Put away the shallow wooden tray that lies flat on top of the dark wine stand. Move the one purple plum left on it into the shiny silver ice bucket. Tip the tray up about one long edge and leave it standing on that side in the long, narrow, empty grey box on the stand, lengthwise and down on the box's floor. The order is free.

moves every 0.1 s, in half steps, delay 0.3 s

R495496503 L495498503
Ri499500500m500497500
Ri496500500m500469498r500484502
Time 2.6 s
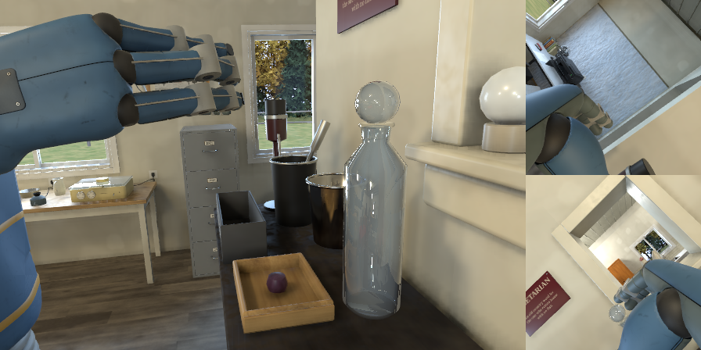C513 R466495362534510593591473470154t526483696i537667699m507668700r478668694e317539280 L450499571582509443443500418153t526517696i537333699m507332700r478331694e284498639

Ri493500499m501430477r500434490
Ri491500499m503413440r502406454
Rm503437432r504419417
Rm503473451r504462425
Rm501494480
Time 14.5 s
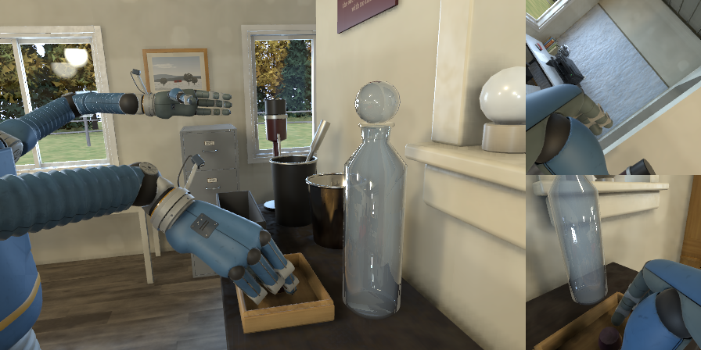C513 R501586405547582533565492424028t527538698i527613700m511570620r481565607e383525318 L450499572582509443443500418153t526517696i537333699m507332700r478331694e284498639

Rt501504499i500499499m500500499r500500499
Rt501508498i501494499m500499495r500500495
Rt501510498i501491498
Ri501491498m500499495r500500495
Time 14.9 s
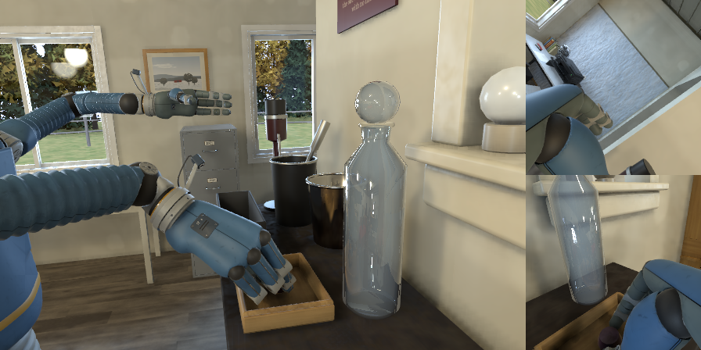C513 R501586405547582533565492424018t526544698i528607700m511570620r481565607e383525318 L450499572582509443443500418153t526517696i537333699m507332700r478331694e284498639

R496490497t501509498i501491498m500500495r500500495
R494478497m500500495
R491456495t501509498m500500495r500501496
R487434494498498498500i501491498m500500495r500501496
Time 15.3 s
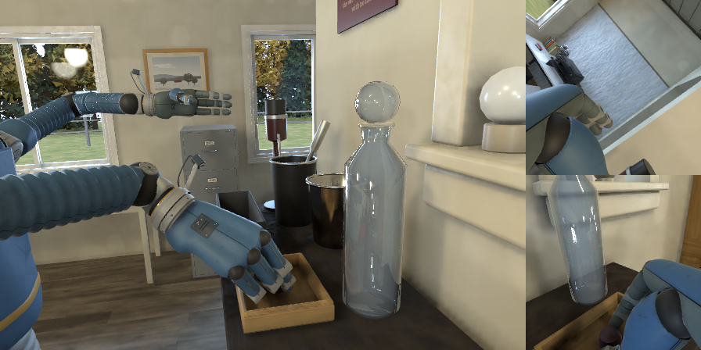C513 R501586404547582533565492424014t527547698i528605699m511569614r481565601e383525318 L450499572582509443443500418153t526517696i537333699m507332700r478331694e284498639

R487408494499494494500
R490386500498488488500m500500495r500501496e484472487
R497368508497482481500e482476485
R504362515495476477500t501509498m500501496r500501497e482480485
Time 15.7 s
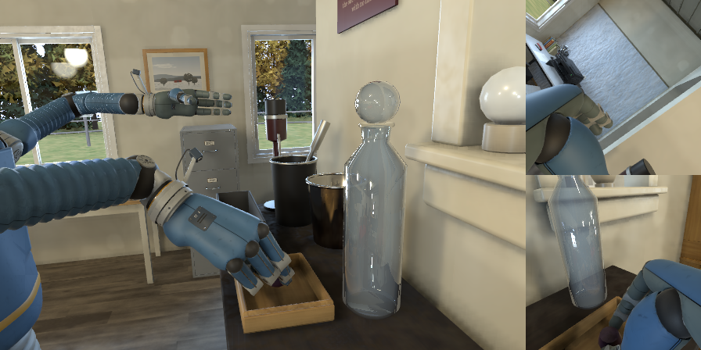C513 R500580404548581533565492425014t527547698i528604699m511569608r481566595e381522316 L450499572582509443443500418153t526517696i537333699m507332700r478331694e284498639

R516364529491472476500m500502497r500502498
R531374547489468480500
R548394570482466485500
R563414590477466492500
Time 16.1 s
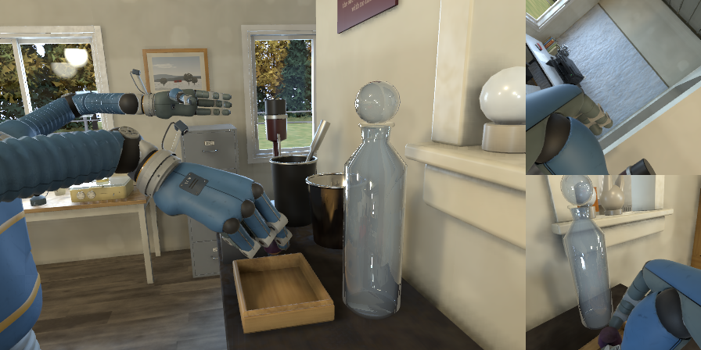C513 R499563405552578535570485430014t527547698i528604699m511570603r481567592e378518313 L450499572582509443443500418153t526517696i537333699m507332700r478331694e284498639

R573436604472466498500e567460593
R580454613469468501500e576462613
R583468618469470503500e580464629
R585478620469472505500e579464645
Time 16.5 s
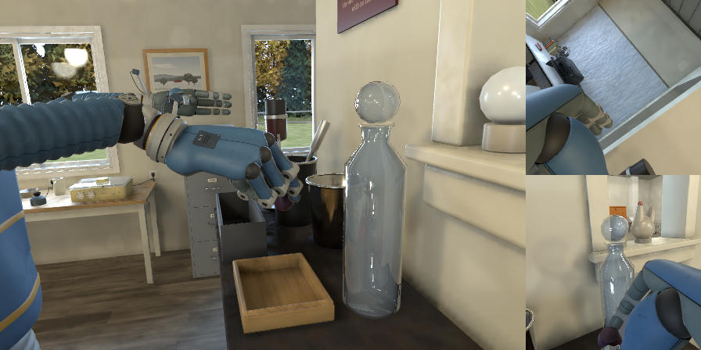C513 R506545415551577538580474446015t526547698i528604699m511571601r481568591e380512317 L450499571582509443443500418153t526517696i537333699m507332700r478331694e284498639

R585486620469472505500e577470659
R585492622469474507500e571476675
R581496617469476505500e565488684
R577498609471478506500
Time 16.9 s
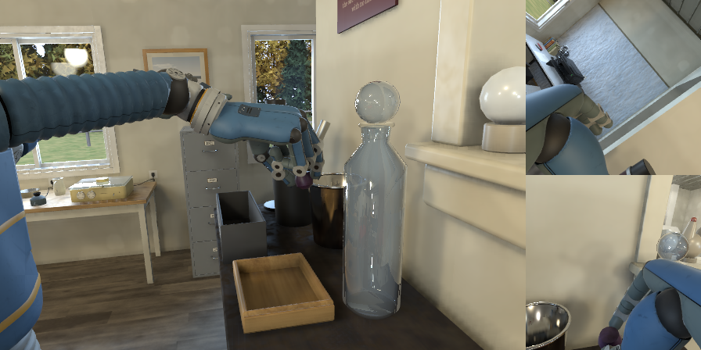C513 R519540433540586532590470467015t527547698i528604699m511571601r481568591e391505335 L450499572582509443443500418153t526517696i537333699m507332700r478331694e284498639

R570500598473482504500
R560498584478484501500
R552500573480486499500
R543500563482488497500
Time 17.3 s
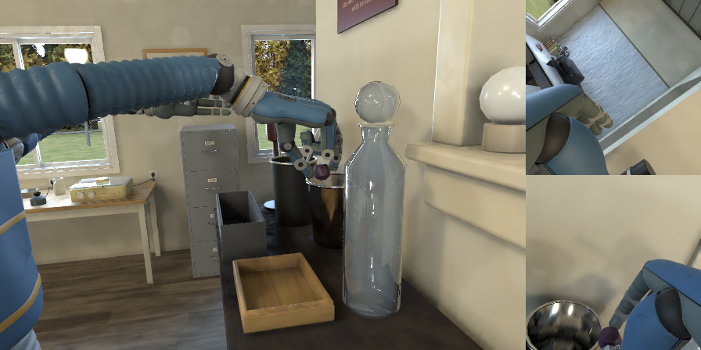C513 R534540453527594520596474489015t527547698i528604699m511571601r481568591e403500370 L450499572582509443443500418153t526517696i537333699m507332700r478331694e284498639

R535502552486492498500
R528502543488494498500
R516504527
R504506513495498495500
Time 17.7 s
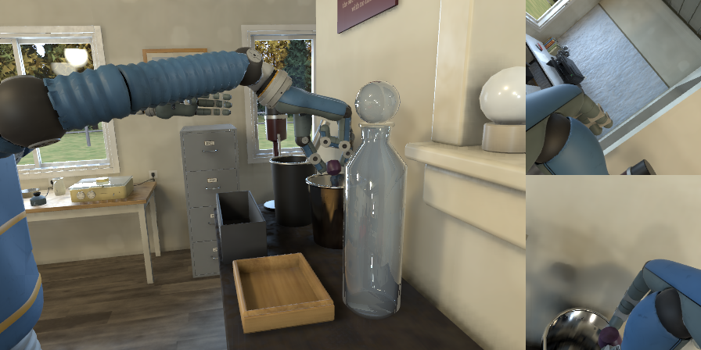C513 R542540464523597512597477500015t527547698i528604699m511571601r481568591e405501390 L450499572582509443443500418153t526517696i537333699m507332700r478331694e284498639

hold
hold
hold
hold
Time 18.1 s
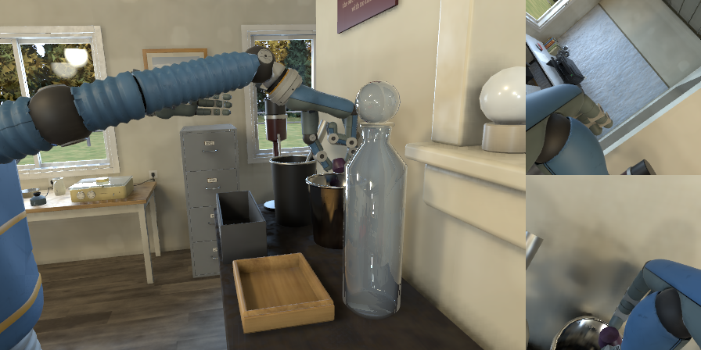C513 R546540470521597508598479505015t527547698i528604699m511571601r481568591e404503409 L450499572582509443443500418153t526517696i537333699m507332700r478331694e284498639

R488512496
R488528498
R490550497
R494564497502500498500
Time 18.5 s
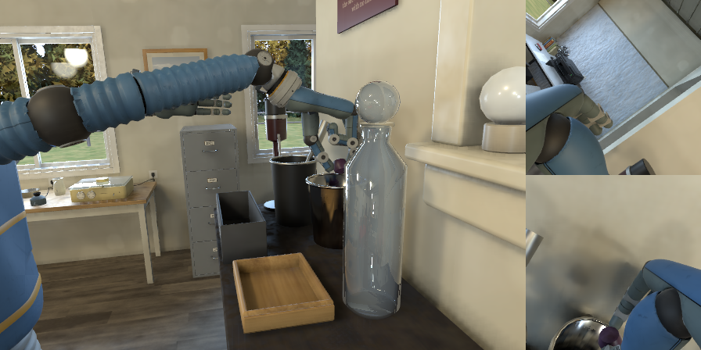C513 R547541470523597507597477505015t527547698i528604699m511571601r481568591e404503408 L450499571582509443443500418153t526517696i537333699m507332700r478331694e284498639

R497572495
R498574498
R498566498
R496556499
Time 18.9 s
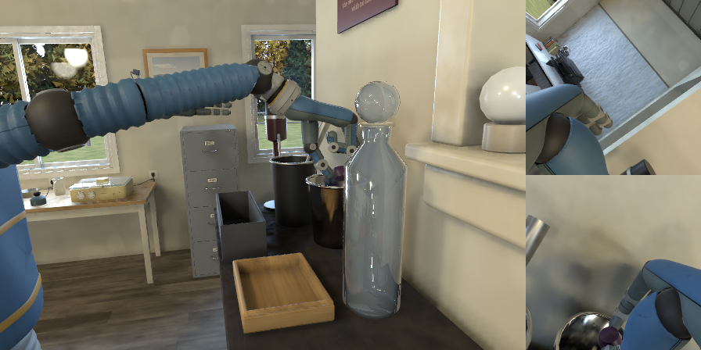C513 R547547471523597507597476505015t527547698i528604699m511571601r481568591e405506404 L450499572582509443443500418153t526517696i537333699m507332700r478331694e284498639

R496542497
R494528497
hold
hold
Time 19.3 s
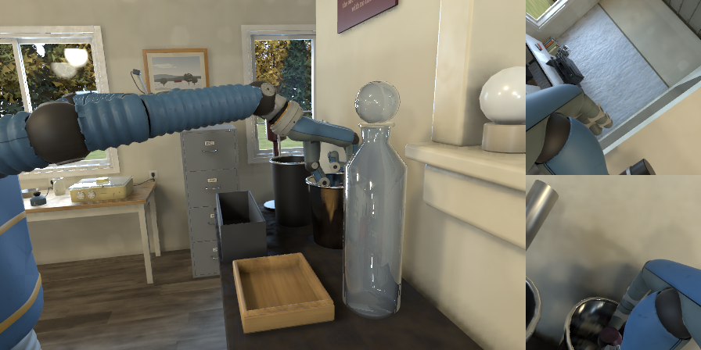C513 R548559471524597508597476505015t527547698i528604699m511571601r481568591e407511401 L450499572582509443443500418153t526517696i537333699m507332700r478331694e284498639

R493500495
hold
hold
hold
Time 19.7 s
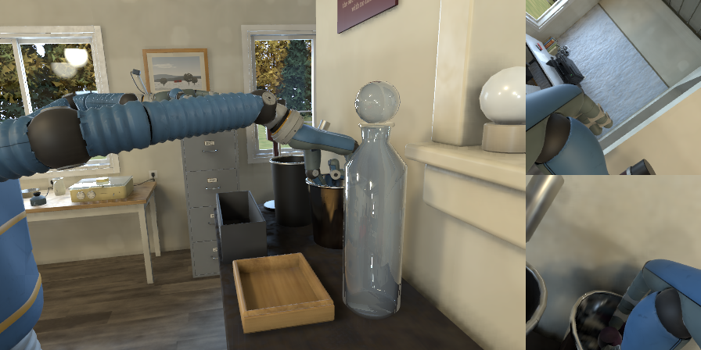C513 R548563471524597508597476505015t527547698i528604699m511571601r481568591e407512401 L450499572582509443443500418153t526517696i537333699m507332700r478331694e284498639

Rt501505499i501496499
Rt499500500i500499500
Rt500498500i500502500
Rt500497500i499503500
Rt500497500
Rt500496500m500499505r500498504
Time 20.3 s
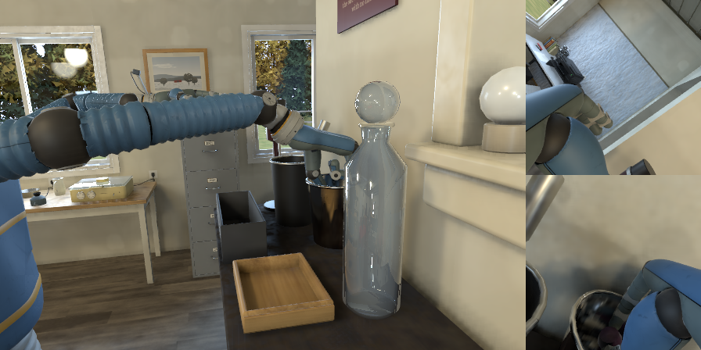C513 R548563471524597508597476505015t526547698i529605699m511571601r481568591e407513401 L450499572582509443443500418153t526517696i537333699m507332700r478331694e284498639

Ri500501500m500498511r500498508
Rt500497500i500501500m500499514r500498508
R490490497r500499509
R489476494m500501507r500499508
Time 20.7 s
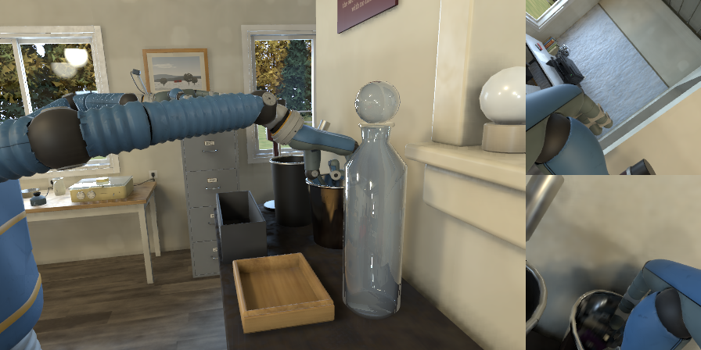C513 R548563471524597508597476505020t526543698i528608699m511571602r481568591e407513401 L450499572582509443443500418153t526517696i537333699m507332700r478331694e284498639

R487454494r500499506
R485430492m499500503
R481404491
R475380488500500498500r500500501
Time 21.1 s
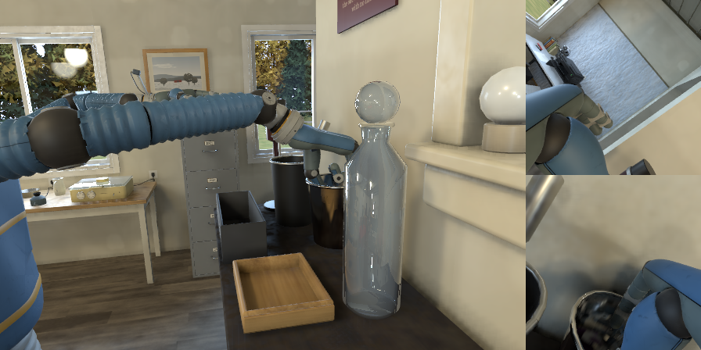C513 R548562471524597508597476505023t526541698i528609700m511570616r481565603e407512401 L450499572582509443443500418153t526517696i537333699m507332700r478331694e284498639

R472382484501500494500
R469412477501500490500
R466446471502500486500
R465472466502498484500m500500501e500494419
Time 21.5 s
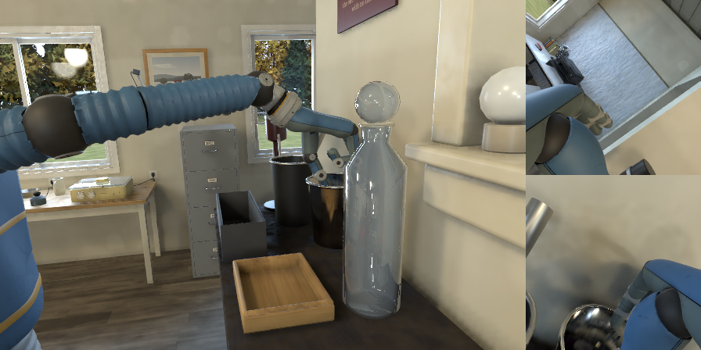C513 R547550470524597508597476505023t526540698i528609700m510570619r481565606e406506401 L450499572582509443443500418153t526517696i537333699m507332700r478331694e284498639

R465480466504498484500
R463482466504498484500
R455488461505496483500
R447496451506496477500m500501500
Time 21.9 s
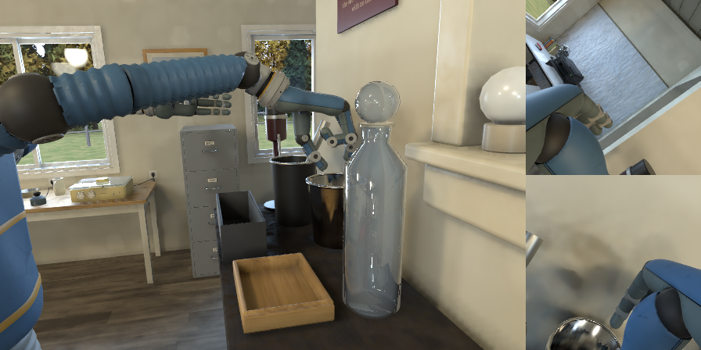C513 R543538467532595508595468504023t526540698i528609700m510570619r481565606e404499388 L450499572582509443443500418153t526517696i537333699m507332700r478331694e284498639

R438506442506496473500
R435514438506496471500
R435518438506496471500e477544387
R441518447506496475500
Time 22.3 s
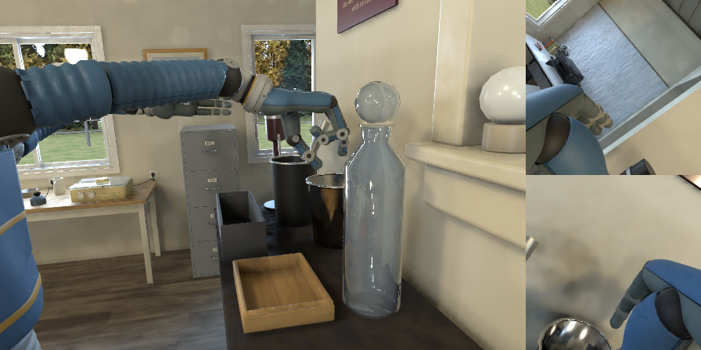C513 R536535460545589511589454504023t526540698i528609700m511570619r481565606e401498364 L450499572582509443443500418153t526517696i537333699m507332700r478331694e283498639

R452516456505496481500
R470512473504496488500
hold
hold
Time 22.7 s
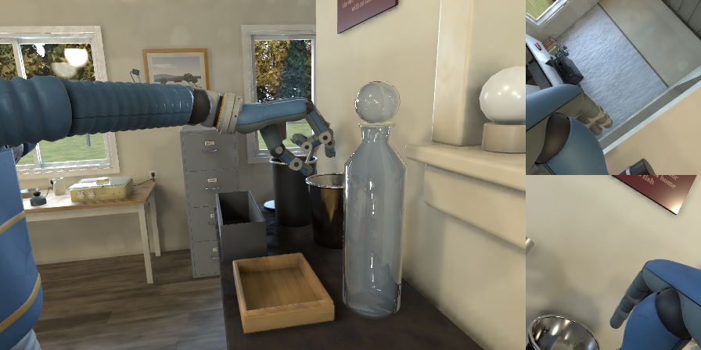C513 R529536452559579515580440503023t526540698i528609700m511570619r481565606e397502349 L450499572582509443443500418153t526517696i537333699m507332700r478331694e283498639

hold
hold
hold
hold
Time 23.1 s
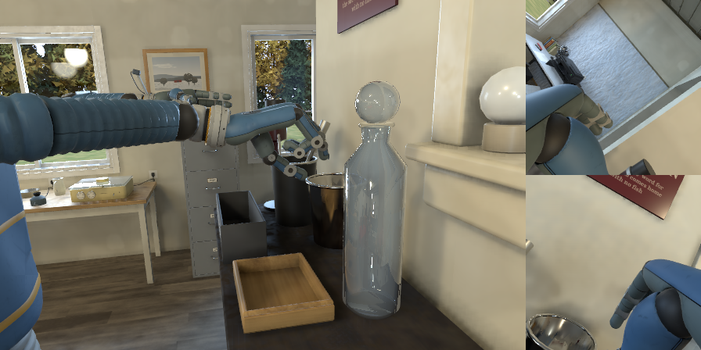C513 R525538449563575517576435503023t526540698i528609700m511570619r481565607e395506343 L450499572582509443443500418153t526517696i537333699m507332700r478331694e284498639

hold
R497498493
hold
hold
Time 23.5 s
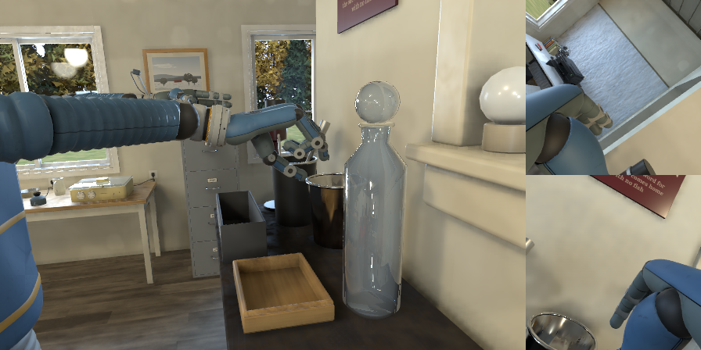C513 R525538449563576517577436503023t526540698i528609700m511570619r481565607e395505343 L450499572582509443443500418153t526517696i537333699m507332700r478331694e284498639

R497496495
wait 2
Rt500498501i500503501m500500502
Rt500486503i500517503m499501518
Rt501471503i503531503m498515549
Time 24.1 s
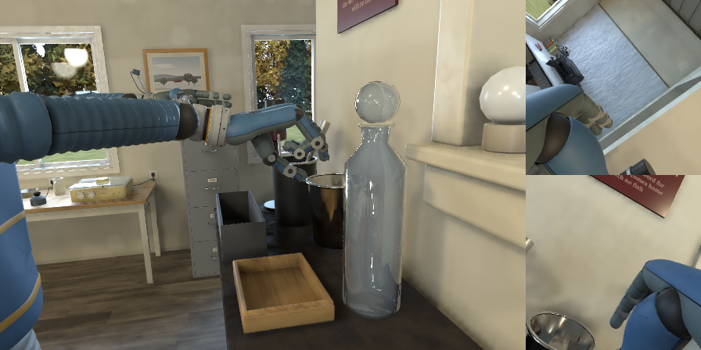C513 R525538449563576517577436503023t526540698i528609700m511570619r481565607e395505342 L450499572582509443443500418153t526517696i537333699m507332700r478331694e284498639

Rt501454499i509543500m498560572
Rt501456496i512539496m498595559
Ri510525496m502580530
Rt500486497i506512497m503543505
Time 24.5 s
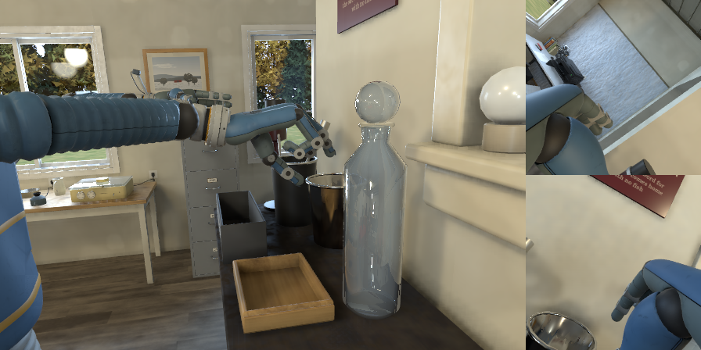C513 R525538449563576517577436503058t526520701i529633703m509575654r481565607e395505342 L450499572582509443443500418153t526517696i537333699m507332700r478331694e284498639

Rm503513499
Rt500499500
Ri500501500
hold
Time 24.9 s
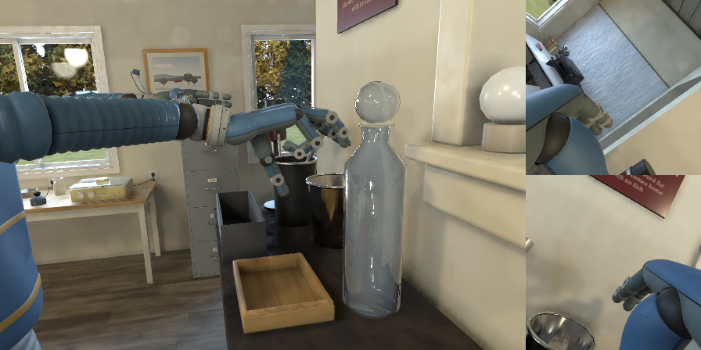C513 R525538449563576517577436503154t527483696i541666699m510665700r481565607e395505342 L450499572582509443443500418153t526517696i537333699m507332700r478331694e284498639

R493502491500500502500t500512502i500488501m500492500
R485508480497500504500t500514502i500485501m500488500
R473518462497500506500t500514501i500487500m500487500
R462528446497498510500i500489499m500487500
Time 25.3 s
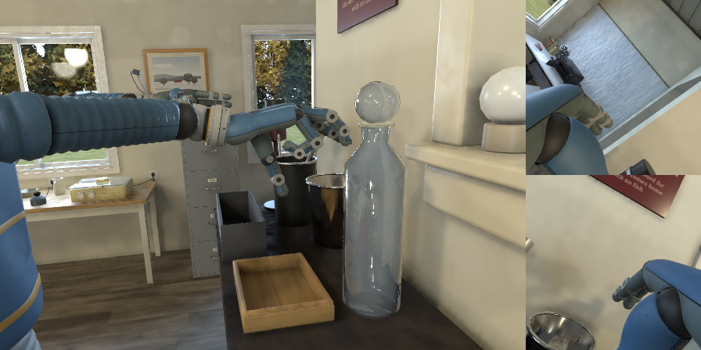C513 R525538449563576517577436503154t527483696i542668699m511668699r481565607e395505342 L450499572582509443443500418153t526517696i537333699m507332700r478331694e284498639

R454536432496498514500i500487500m500488500e475508452
R450540428494496515500i500487500m500488500e471508449
R451542426494498515500t499503498i500486500m500488500e471508451
R452544428493498517500t500510499i500487500m500488500e471508453
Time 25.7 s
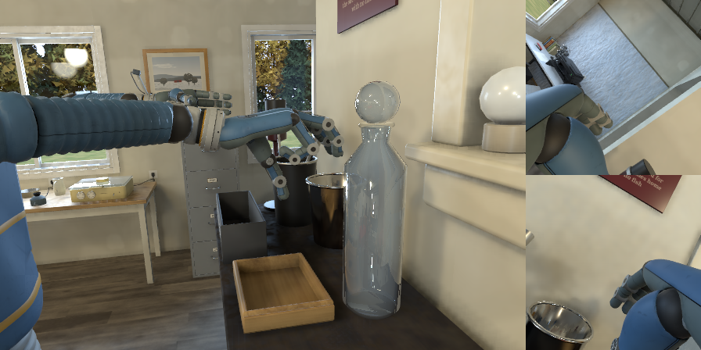C513 R520542442560579516579439505121t527500700i542645699m511649699r481565607e391506336 L450499572582509443443500418153t526517696i537333699m507332700r478331694e284498639

R458550429493498519500t500512500i500487500m500488500e472502459
R464554430493496521500t500512500i500488500m500488500e475500466
R474560431490496525500t500512500i500488500m500488500e483502477
R486566435490496527500t500512500i500489500m500488500e493500491
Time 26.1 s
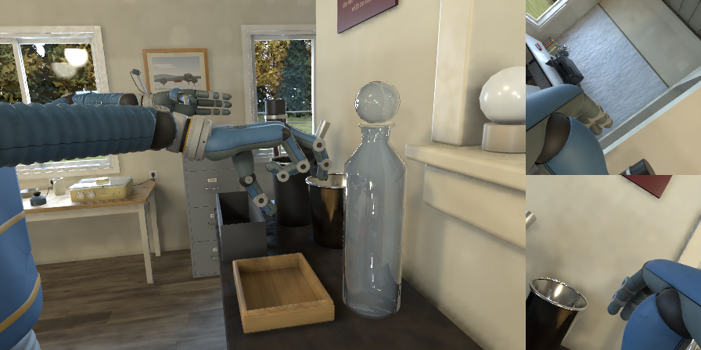C513 R513550431553584514584446508098t527508698i542629699m511634699r481565607e386507326 L450499572582509443443500418153t526517696i537333699m507332700r478331694e284498639

R498570443488496528500t500511500i500489500m500488500
R509572451488496526500t500511500i500489500m500488500
R516564460490498525500t500511500i500489500m500488500
R515550470491498519500t500511500i500495500m500488500
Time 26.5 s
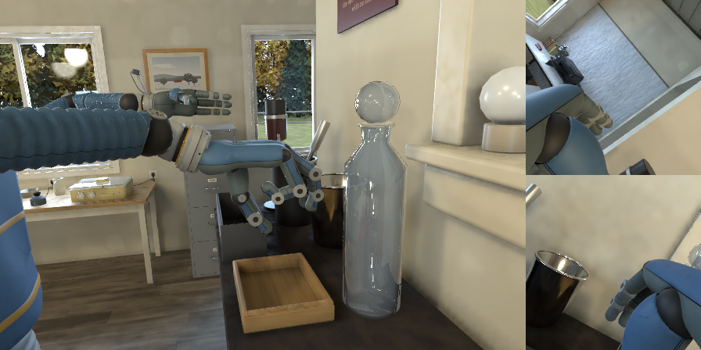C513 R509561420541591510590458513069t527522698i542614699m511619699r481565607e382507322 L450499572582509443443500418153t526517696i537333699m507332700r478331694e284498639

R509532479494500511500t500511500i500496500m500495500
Rt500511500i500497500m500495500
Rt500511500m500497500
Rt500501500i500499500m500499500
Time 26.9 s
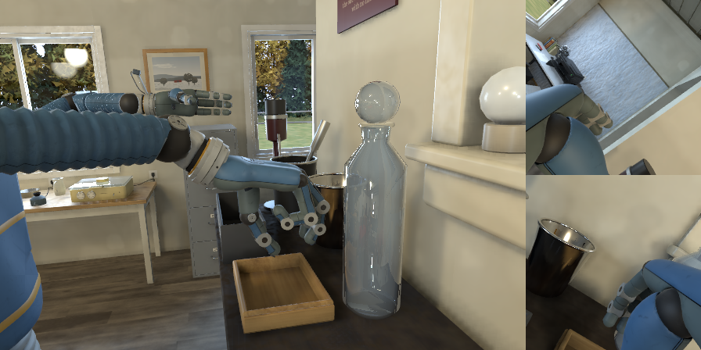C513 R511570415530595506594470516046t527533698i542605699m511606699r481565607e384506324 L450499572582509443443500418153t526517696i537333699m507332700r478331694e284498639

R496498497500500500500t500509498i500494499m500494498r500500497
Rt500505500i500499500m500499500r500499500
Rt500504500r500500501
Rt500498501r500500502
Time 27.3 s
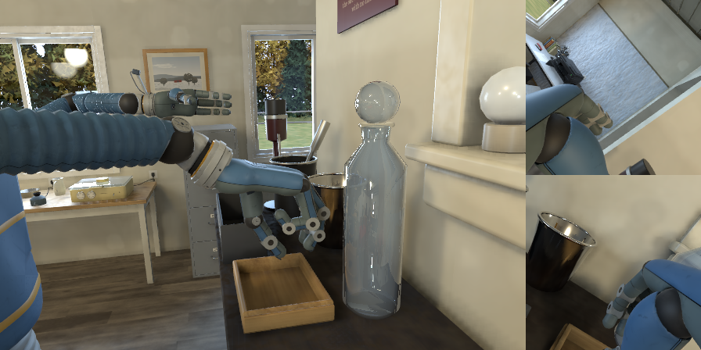C513 R511572414529596505594471516034t527542698i542602699m511603699r481565606e384506324 L450499572582509443443500418153t526517696i537333699m507332700r478331694e284498639

Rt500508498i500497499m500496499r500501498
Rt500501500i500501500m500501500r501500500
R498496500r500500501
Ri500503501m500503501r500500501
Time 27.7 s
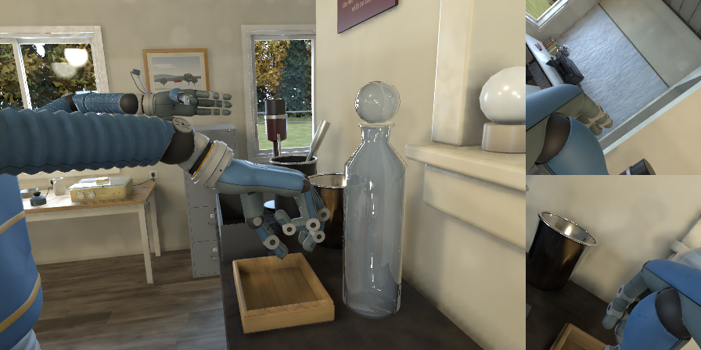C513 R512572414528596505594471517027t527547698i542600699m511601699r481565606e384506324 L450499572582509443443500418153t526517696i537333699m507332700r478331694e284498639

hold
R498496500
hold
hold
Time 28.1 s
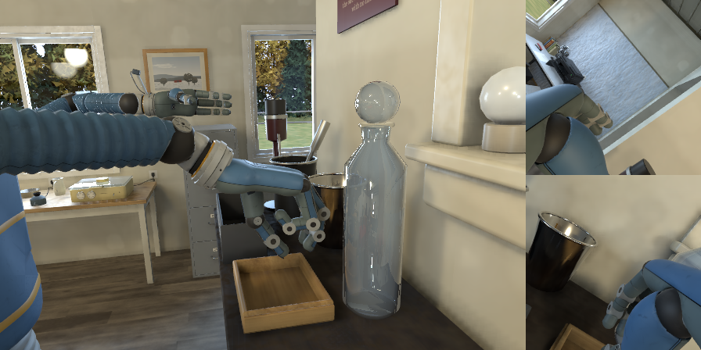C513 R512572414528596505594471517028t527548698i542602700m511602699r482565607e384506324 L450499572582509443443500418153t526517696i537333699m507332700r478331694e284498639

R504506501499500504500
R514516502499500508500
R525528506498500512500
R533538507498500514500e542512557
R533546507496500514500e544520559
R528550504496502512500
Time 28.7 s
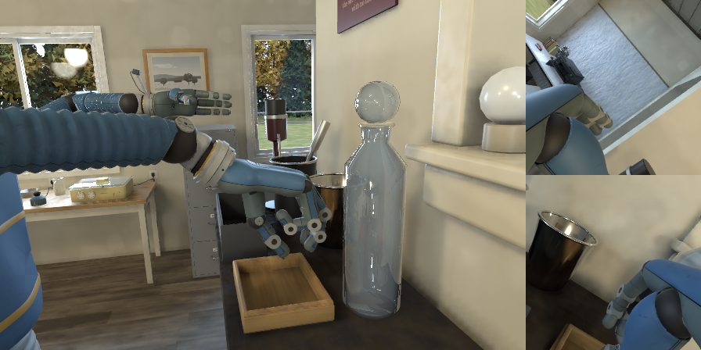C513 R512573415527596505595473517028t527548698i542602700m511602700r482565606e385505326 L450499572582509443443500418153t526517696i537333699m507332700r478331694e284498639

R518548503
R508542499
R502530498500500498500
R498520498
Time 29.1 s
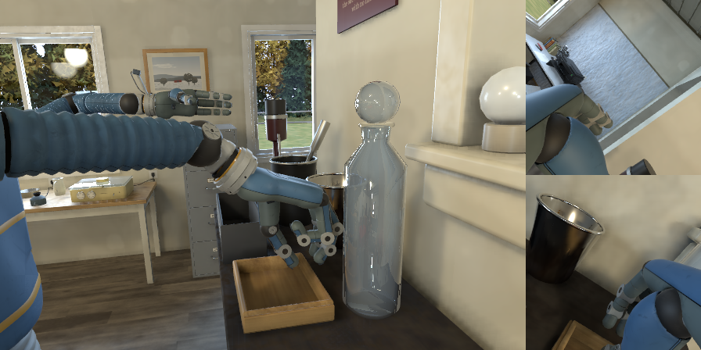C513 R518580416518598503597482517028t527548698i542602700m511602700r482565606e391507334 L450499572582509443443500418153t526517696i537333699m507332700r478331694e284498639

R498512498
hold
hold
hold
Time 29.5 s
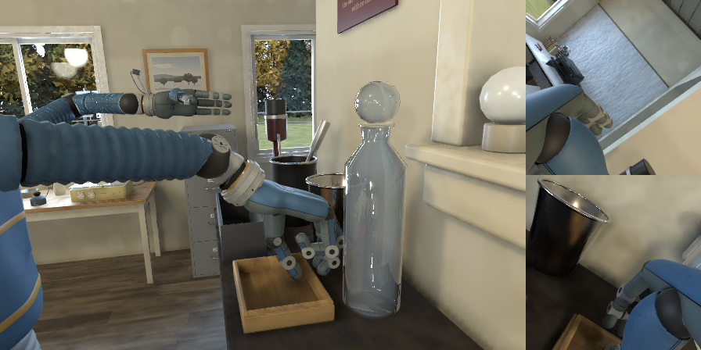C513 R519587416517599503597483517028t527548698i542602700m511602700r482565606e392509335 L450499572582509443443500418153t526517696i537333699m507332700r478331694e283498639

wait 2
Rt500505500i500495500m500495500
hold
Ri500495500m500495500
Rt500504500i500495500m500495500
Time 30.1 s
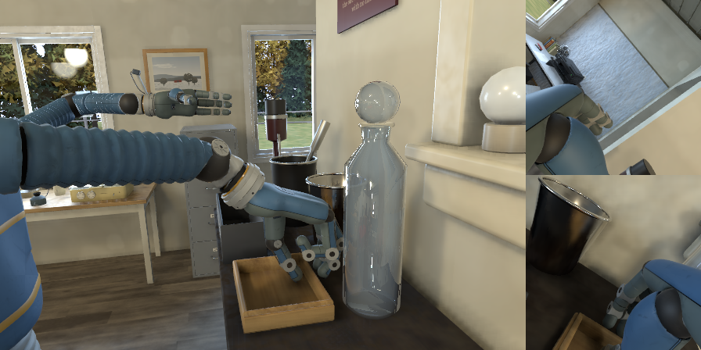C513 R519587416517598503597483517028t526548698i542602700m511602700r482565606e392510335 L450499572582509443443500418153t526517696i537333699m507332700r478331694e284498639

Ri500495500m500495500
Rt500503500i500494500m500495500
Rt500503500i500494500m500495500
Rt500504500i500494500m500495500
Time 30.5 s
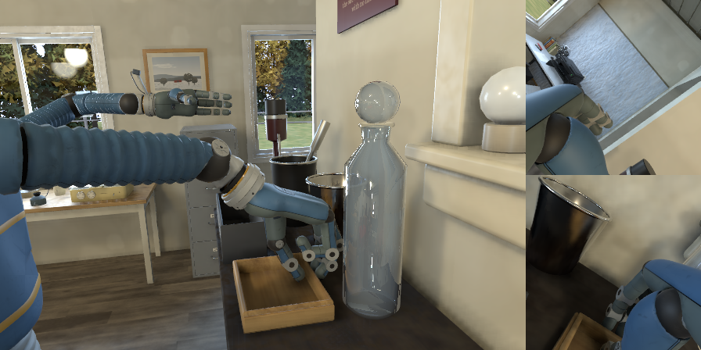C513 R519587416517598503597483517016t527554698i542595700m511595700r482565606e392510335 L450499572582509443443500418153t526517696i537333699m507332700r478331694e284498639

Ri500500499m500500499
Rt499500500i500498499m500499499
Rt501510497i499493498m500494498r500500498
Rt502520493i498487496m499488495r500500495
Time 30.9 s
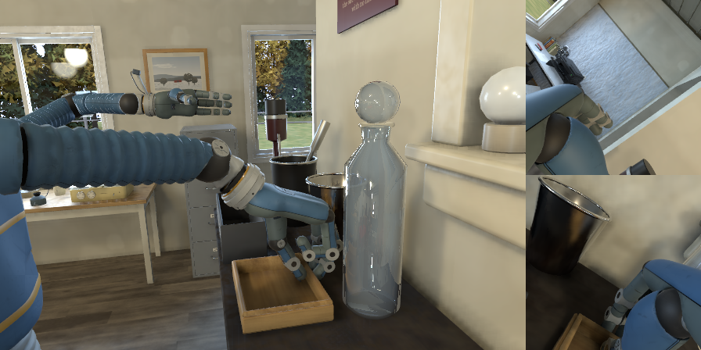C513 R519587416517598503597483517007t527557698i542589700m511590700r482565606e392510335 L450499572582509443443500418153t526517696i537333699m507332700r478331694e283498639

Rt503528489i497484494m499486493
Rr500500495
R494492497t503528490m499487494r500500495
R494484497
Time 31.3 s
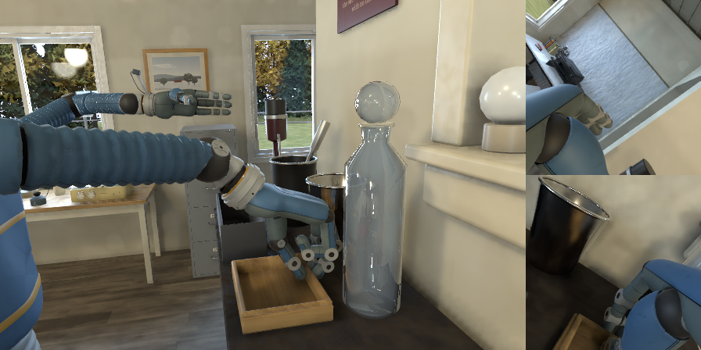C513 R519587416517598503597483517003t527559697i542587700m511588699r482565602e392510335 L450499572582509443443500418153t526517696i537333699m507332700r478331694e283498639

R488472496503500494500r500501496
R483462495504500486500r500501496
R475452494506500475500
R465446491505500464500r500501496
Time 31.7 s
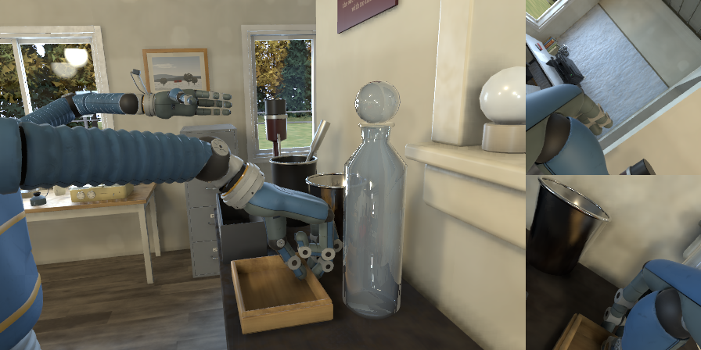C513 R519587416517598503597483517003t527559697i542587699m511588699r482565597e392509335 L450499572582509443443500418153t526517696i537333699m507332700r478331694e283498639

R459444492507500456500e460530433
R453444491509500455500r500502497e460544433
R449448492509498453500e459556435
R447452492509498453500e459560439
